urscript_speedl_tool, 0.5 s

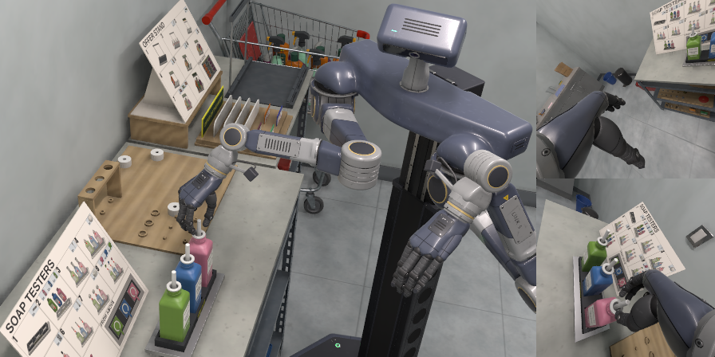R -101 1077 1331, 0 100 -1, -79 -1 -62, 26, tips 15 26 124, 24 67 126, 7 67 126, -10 41 66, -22 39 59. L 352 905 1008, 0 100 0, 80 0 60, 96, tips 15 12 123, 21 -106 124, 4 -106 125, -13 -107 122, -28 -104 102. Base. Camera 1286, 4 57 82, 100 -6 0

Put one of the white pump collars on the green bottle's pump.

speedl(in_tool([-0.047, -0.009, -0.087, 0.00, 0.00, 0.05]), a=5) # right
rq_move(113) # right
set_thumb([0.000, -0.028, 0.000]) # right
set_index([0.000, 0.027, 0.000]) # right
set_middle([0.000, 0.027, 0.000]) # right
set_ring([0.000, 0.000, 0.000]) # right
set_little([0.000, 0.000, 0.000]) # right
speedl(in_tool([-0.001, 0.001, 0.000, 0.00, 0.00, 0.00]), a=5) # left
rq_move(0) # left
set_thumb([0.000, 0.000, 0.000]) # left
set_index([0.000, 0.000, 0.000]) # left
set_middle([0.000, 0.000, 0.000]) # left
set_ring([0.000, 0.000, 0.000]) # left
set_little([0.000, 0.000, 0.000]) # left
set_base([0.000, 0.000, 0.000])
